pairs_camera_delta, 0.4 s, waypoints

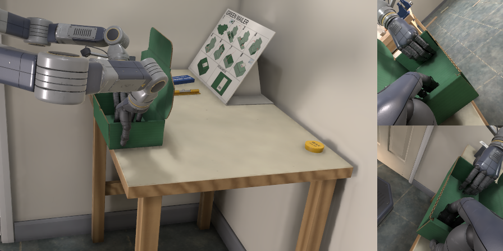R -181 36 1291, -17 94 30, -35 -34 87, 28, tips 16 29 123, 21 72 125, 4 73 125, -13 76 122, -28 71 109. L -224 -44 1487, -7 93 36, -30 -36 88, 64, tips 15 -8 125, 21 -85 126, 4 -91 127, -12 -86 122, -27 -85 110. Base. Camera 1389, 9 -91 -40

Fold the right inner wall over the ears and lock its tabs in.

R: position x=-2 y=+1 z=-1 grip=-18 thumb thumb_x=+1 thumb_y=+10 thumb_z=-2 index index_x=-1 index_y=-6 index_z=-1 middle middle_x=+0 middle_y=-4 middle_z=-1 ring ring_x=+0 ring_y=-2 ring_z=+0 little little_x=+0 little_y=-2 little_z=+0 | L: position x=-5 y=+10 z=+3 rotation rx=+2.3 ry=-0.4 rz=+1.4 grip=-2 thumb thumb_x=+0 thumb_y=+0 thumb_z=+0 index index_x=+0 index_y=+0 index_z=+0 middle middle_x=+0 middle_y=+5 middle_z=-2 ring ring_x=+0 ring_y=+0 ring_z=+0 little little_x=-1 little_y=-3 little_z=-1 | base forward=+0 left=+0 turn_left=+0.0
